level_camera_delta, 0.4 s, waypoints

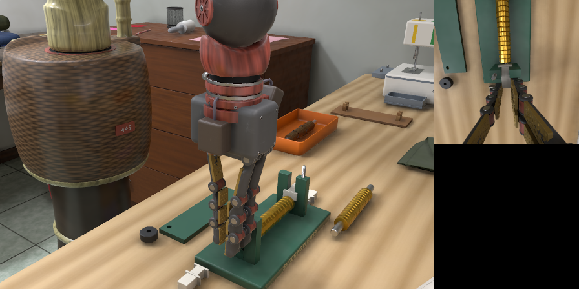R 19 311 461, -1 100 1, 81 1 -59, 15. Camera 383, 0 38 93, 100 -1 0

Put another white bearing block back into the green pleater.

R500509500500500499515
